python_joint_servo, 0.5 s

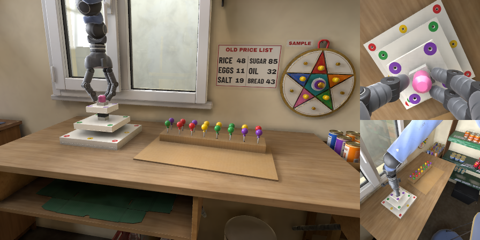R joints 129 3 -145 101 -33 30 -142, 771 3 1033, -1 0 -100, 83 -56 0, 31, tips 0 -28 176, 15 26 178, -15 26 178. Torso joints 741. Base. Camera -104 -498 1196, 95 18 -26, 19 -98 2
arm.servo_j([2.249, 0.051, -2.539, 1.767, -0.569, 0.517, -2.478])
arm.gripper.move(0.031)
arm.move_thumb(0.000, -0.028, 0.176)
arm.move_index(0.015, 0.026, 0.178)
arm.move_middle(-0.015, 0.026, 0.178)
torso.move(0.741)
base.move(0.000, 0.000, 0.000)

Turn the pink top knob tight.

arm.servo_j([2.240, 0.067, -2.517, 1.766, -0.600, 0.511, -2.489])
arm.gripper.move(0.019)
arm.move_thumb(0.000, -0.024, 0.176)
arm.move_index(0.015, 0.020, 0.178)
arm.move_middle(-0.015, 0.021, 0.178)
